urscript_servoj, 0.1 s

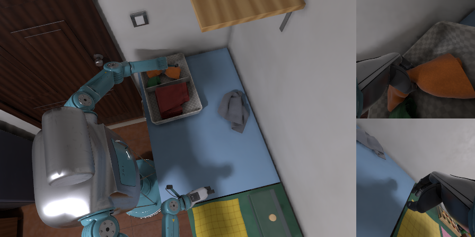R joints 48 60 -86 130 -11 -70 92, 429 -222 933, 35 0 -94, 94 0 35, 26, tips 15 26 124, 21 67 125, 4 68 125. L joints 43 52 -50 56 33 -70 97, 461 597 827, 0 -7 -100, -4 -100 7, 11, tips -1 -33 122, 20 -55 124, 5 -63 126. Torso joints 382. Base. Camera 367 -256 2044, 5 37 -93, 95 -32 -7
servoj([0.8296, 1.0544, -1.4934, 2.2758, -0.1893, -1.2184, 1.5981]) # right
rq_move(185) # right
set_thumb([0.015, 0.026, 0.124]) # right
set_index([0.021, 0.067, 0.125]) # right
set_middle([0.004, 0.068, 0.125]) # right
servoj([0.7439, 0.9114, -0.8805, 0.9690, 0.5809, -1.2279, 1.6847]) # left
rq_move(227) # left
set_thumb([-0.001, -0.033, 0.122]) # left
set_index([0.020, -0.055, 0.124]) # left
set_middle([0.005, -0.063, 0.126]) # left
set_torso([0.382])
set_base([0.000, 0.000, 0.0000])

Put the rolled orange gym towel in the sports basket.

rq_move(184) # right
set_index([0.021, 0.068, 0.125]) # right
servoj([0.7431, 0.9065, -0.8833, 0.9922, 0.5723, -1.2390, 1.6900]) # left
rq_move(254) # left
set_thumb([0.017, -0.059, 0.114]) # left
set_index([0.020, -0.042, 0.119]) # left
set_middle([0.005, -0.051, 0.121]) # left
